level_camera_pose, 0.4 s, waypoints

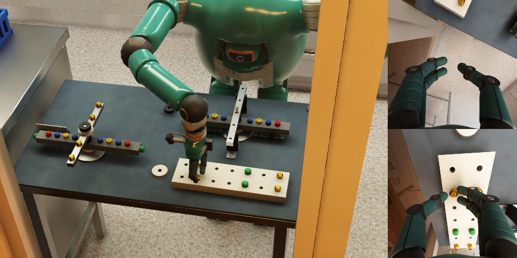R -37 1255 1226, 0 100 0, 22 0 97, 17, tips 0 -17 146, 12 17 146, -12 17 147. L 328 1152 1235, -1 100 -3, -16 3 99, 19, tips 0 19 145, 12 -17 147, -12 -17 146. Base. Camera 1303, -2 66 75, 100 4 0
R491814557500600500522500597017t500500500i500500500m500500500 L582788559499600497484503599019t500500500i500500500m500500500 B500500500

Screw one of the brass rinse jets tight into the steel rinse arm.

R491815557500600500522500597000t500504499i500499500m500496499
